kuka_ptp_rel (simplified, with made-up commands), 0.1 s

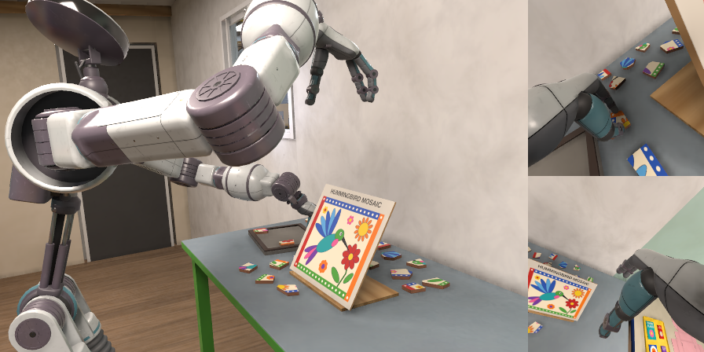R joints 107 54 -56 113 -107 101 -129, 648 -244 546, 0 0 -100, 100 0 0, 119, tips 21 -14 152, 30 130 154, 6 130 155. L joints 68 47 -69 98 42 -55 51, 757 187 29, -1 -11 -99, -100 10 0, 15, tips 21 -32 154, 23 -81 155, 9 -54 88. Torso joints 531. Base. Camera 221 -1223 538, 23 96 -16, 97 -24 -6

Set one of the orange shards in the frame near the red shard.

R: PTP_REL {A1 0.02, A2 0.03, A3 0.03, A4 0.06, A5 0.03, A6 0.02, A7 0.02}
L: PTP_REL {A1 0.86, A2 0.32, A3 -0.71, A4 0.43, A5 0.39, A6 -0.13, A7 0.42}
L: GRIP(0.0)
L: SET_middle({middle_x 0.0, middle_y -0.4, middle_z -1.2})
